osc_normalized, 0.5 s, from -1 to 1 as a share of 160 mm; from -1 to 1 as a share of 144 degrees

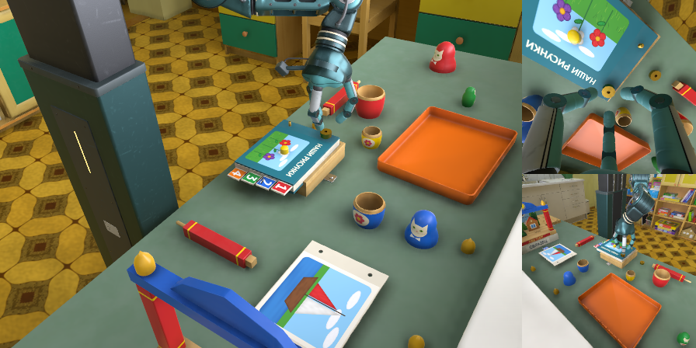R 219 -315 109, 1 1 -100, 100 8 1, 41, tips 0 -29 153, 25 14 153, -24 14 153. Base. Camera -545 -761 670, 60 50 -63, 60 -80 -7

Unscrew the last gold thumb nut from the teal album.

[-0.009, -0.004, -0.012, 0.001, 0.002, -0.021, 0.45, 0.000, 0.000, 0.000, 0.000, 0.000, 0.000, 0.000, 0.000, 0.000, 0.000, 0.000, 0.000]
